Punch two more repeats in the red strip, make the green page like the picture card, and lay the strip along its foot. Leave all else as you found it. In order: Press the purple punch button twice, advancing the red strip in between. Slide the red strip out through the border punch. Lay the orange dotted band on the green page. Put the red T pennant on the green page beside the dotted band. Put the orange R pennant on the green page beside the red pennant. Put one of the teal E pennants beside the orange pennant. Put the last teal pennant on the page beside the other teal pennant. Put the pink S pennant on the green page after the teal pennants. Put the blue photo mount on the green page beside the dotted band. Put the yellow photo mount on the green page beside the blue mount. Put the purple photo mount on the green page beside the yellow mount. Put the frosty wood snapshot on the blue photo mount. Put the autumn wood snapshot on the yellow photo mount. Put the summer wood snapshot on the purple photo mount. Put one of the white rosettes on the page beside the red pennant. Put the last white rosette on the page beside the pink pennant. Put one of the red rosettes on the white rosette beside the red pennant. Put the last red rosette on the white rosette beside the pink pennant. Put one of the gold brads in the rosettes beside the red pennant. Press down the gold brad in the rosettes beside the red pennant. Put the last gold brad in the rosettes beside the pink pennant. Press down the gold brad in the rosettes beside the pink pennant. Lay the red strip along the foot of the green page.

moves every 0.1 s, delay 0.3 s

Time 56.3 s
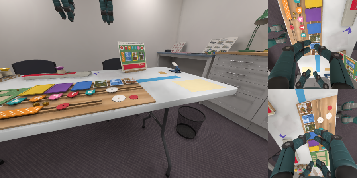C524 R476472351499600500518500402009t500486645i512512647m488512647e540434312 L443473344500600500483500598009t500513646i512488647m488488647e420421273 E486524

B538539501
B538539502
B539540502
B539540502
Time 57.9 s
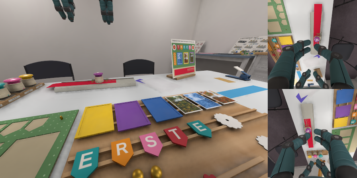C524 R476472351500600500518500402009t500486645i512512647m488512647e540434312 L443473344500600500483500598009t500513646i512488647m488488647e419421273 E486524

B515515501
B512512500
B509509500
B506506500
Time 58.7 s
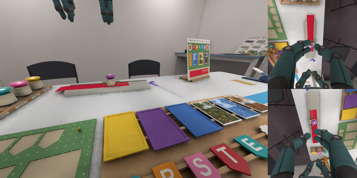C524 R476472351500600500518500402009t500486645i512512647m488512647e538434313 L443473344500600500483500598009t500513646i512488647m488488647e418421274 E486524

R497515499 L491517496
R495527498 L484531494500499500500
R494536497500499500500 L481541492
R495544497 L481548491500499499500
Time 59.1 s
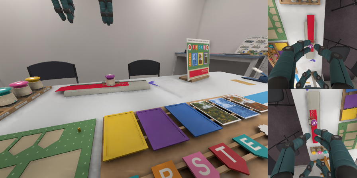C524 R476474351500600500518500402009t500486645i512512647m488512647e538435313 L442475344500600500483500598009t500513646i512488647m488488647e416421274 E486524

R495547498e504520506 L483551492500499499500
R496547498 L487551494500498500500
R497546498 L491552495e491517503
R499543499500499500500 L494554497500499500500
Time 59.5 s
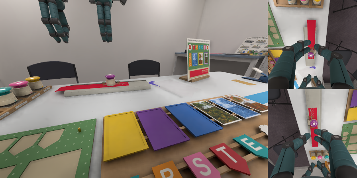C524 R474491350500600500519500402009t500486645i512512647m488512647e540442316 L434493340500600500481500598009t500513646i512488647m488488647e407426272 E486524

R499538500 L497553498500499500500
R499529500 L499545499500499500500
R500518499 L500534500
R500511499 L500523500
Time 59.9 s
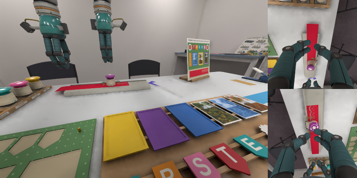C524 R473510350500600500519500402009t500486645i512512647m488512647e540451318 L431516339500600500479500598009t500513646i512488647m488488647e402434273 E486524

R501507500 L500514500500499500500
R500504500 L500508500
R500504500 L500506500
hold
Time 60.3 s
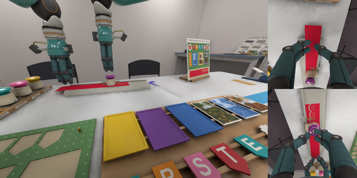C524 R472517349500600500520500402009t500486645i512512647m488512647e541456319 L431529338500600500478500598009t500513646i512488647m488488647e402442276 E486524

L500501500
hold
hold
hold
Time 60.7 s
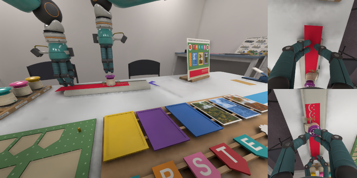C524 R472519349500600500519500402009t500486645i512512647m488512647e541457319 L431532338500600500477500597009t500513646i512488647m488488647e402443276 E486524

R500501500
R501503499
R502505499
R502506499
R501506499
R501505499
R501506500
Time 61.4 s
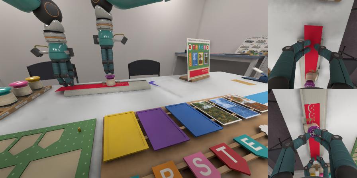C524 R473520349500600500519500402009t500486645i512512647m488512647e541458319 L431532338500600500477500597009t500513646i512488647m488488647e402443276 E486524

R501508500
R501509500
R501511500
R501512500i500502501e500502500
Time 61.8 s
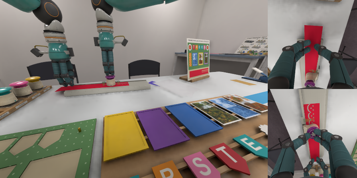C524 R473521349500600500519500402008t500486645i512512646m488511646e542459319 L430531338500600500477500597009t500513646i512488647m488488647e402443277 E486524

R501513501i500503502m500503502
R501514501m500504503
R501515501i500505503m500505503
R501517501
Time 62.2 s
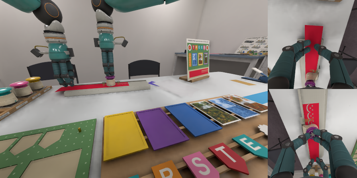C524 R473522349500600500519500402006t500486645i512510645m488510645e542459320 L431532338500600500477500597009t500513646i512488647m488488647e402444277 E486524

R502518501i500506504m500507504
R502519501i500507504
R502521501i500508504m500508505
R502522501m500509505
R502523501499499499500i500509505
R502520501i500509505m500510505
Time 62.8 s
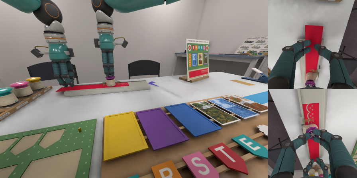C524 R473522349499600501519501402006t500486645i512509645m488509645e542459320 L431532338500600500477500597009t500513646i512488647m488488647e402444277 E486524

R502522500500500499500i500510505
R502523500m500511506
R499502502500500500500i500511506m500512506
R500502503499500499500t500501500i500512506m500513506
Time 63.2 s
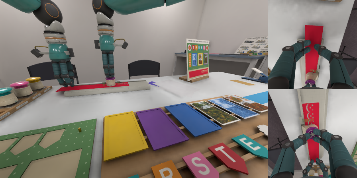C524 R473524349499600500520500402006t500486645i512510645m488510645e542460320 L431532338500600500477500597009t500513646i512488647m488488647e402444277 E486524

R500504501
hold
Ri500506502m500506502
Ri500504501m500502500
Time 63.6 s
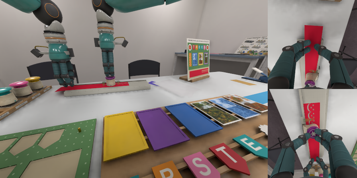C524 R473522349499600500520500402011t500486646i512515649m488515649e542459319 L430532338500600500477500597009t500513646i512488647m488488647e402444276 E486524

Ri500503501m500495498
R500503500i500501500m500492496
R500499500m500491496
R500495501i500500499m500492497
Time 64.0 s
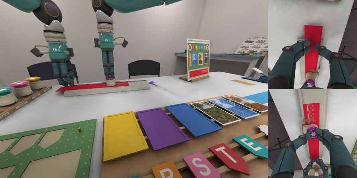C524 R473522349499600499520500402015t500487646i512517649m488521650e542459319 L431532338500600500477500597009t500513646i512488647m488488647e402444277 E486524

R500494501i500499500m500494498
R500494501i500498499 L500501500
R500495500i500496499m500500501
Rm500502501
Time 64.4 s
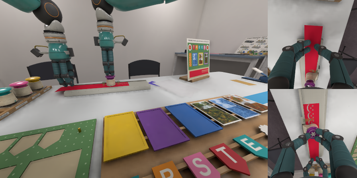C524 R473521349500600499520499402011t500487646i512517648m488512646e542459319 L431532338500600500477500597009t500513646i512488647m488488647e402444276 E486524

hold
R500500500
hold
hold
L501502500
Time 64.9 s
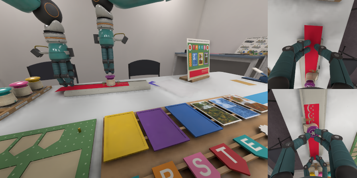C524 R473519349499600500520500402009t500487646i512513647m488512647e542458319 L431532338500600500477500597009t500513646i512488647m488488647e402444276 E486524

L502504501
L502506501
L501506501
L500506501
L500505500
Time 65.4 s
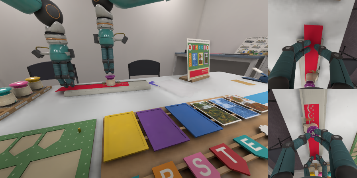C524 R473519349499600500520500402009t500487646i512513647m488512647e542458319 L431533339500600500478500597009t500513646i512488647m488488647e402444277 E486524

R500500500 L500500500
hold
Lt500501500
hold
